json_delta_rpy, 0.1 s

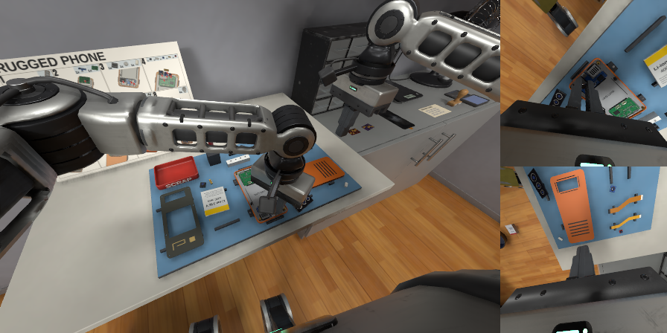R 407 -328 140, 0 0 -100, 99 15 0, 0. L 310 -133 34, -1 0 -100, 78 63 -1, 9. Base. Head -15 47. Camera 117 -20 403, 65 -17 -74, -26 -97 0

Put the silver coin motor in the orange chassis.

{"left": {"position": {"x": 0.0, "y": -0.1, "z": -1.3}, "grip": 0.06}}
